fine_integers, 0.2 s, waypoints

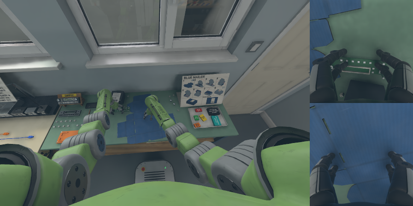R 524 -9 15, 0 0 -100, 12 99 0, 126, tips 18 -72 147, 18 73 146, -18 73 146, -18 -71 146. L 596 311 20, -1 -10 -100, -1 100 -10, 69, tips 18 43 146, 18 -42 146, -18 -42 146, -18 44 145. Base. Camera 104 -3 865, 56 -4 -83, -6 -100 0
52387,-886,1493,-1949,-31340,60,12610,1782,-7155,14659,1842,7275,14606,-1842,7325,14607,-1842,-7141,14647,59635,31096,1981,109,-31282,1496,6935,1843,4290,14553,1842,-4245,14562,-1842,-4244,14562,-1842,4352,14522,0,0,0

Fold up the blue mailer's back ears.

52265,-1082,1018,-1947,-31336,83,12550,1760,-7181,14657,1842,6888,14707,-1842,6929,14708,-1842,-7176,14681,59468,31122,1732,125,-31220,1594,6952,1842,4295,14551,1842,-4269,14564,-1842,-4269,14564,-1842,4500,14584,-1,-2,-1
